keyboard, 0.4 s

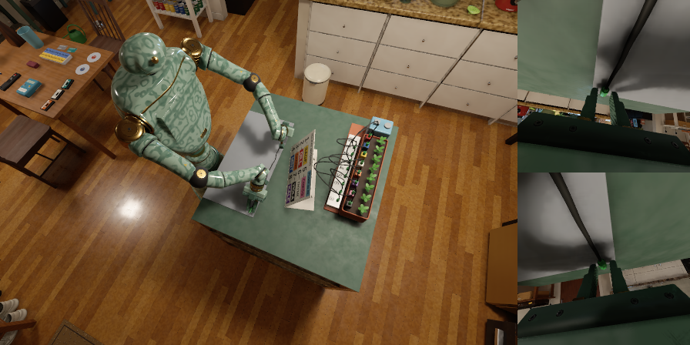R -143 1184 348, -28 71 -64, 92 1 -40, 23. L 69 1184 837, 27 70 66, -92 -1 40, 22. Base. Camera 2093, -8 90 42, 100 9 0

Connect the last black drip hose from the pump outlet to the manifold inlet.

R> d1 f4 L> f5 s1
